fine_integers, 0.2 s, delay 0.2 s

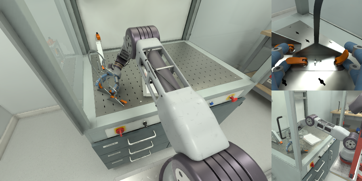R 852 180 29, -61 63 -47, 70 71 4, 104, tips 18 -60 147, 18 60 146, -18 60 146, -18 -62 146. Camera 292 165 528, 68 -22 -70, -31 -95 0
85210,17994,2868,-7806,-19549,-5144,10389,1842,-5990,14670,1842,5999,14627,-1842,5969,14636,-1842,-6239,14556

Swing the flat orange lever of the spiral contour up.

85047,18316,2692,-8028,-19320,-4940,10357,1842,-5996,14669,1842,5987,14710,-1842,5986,14710,-1842,-5686,14773
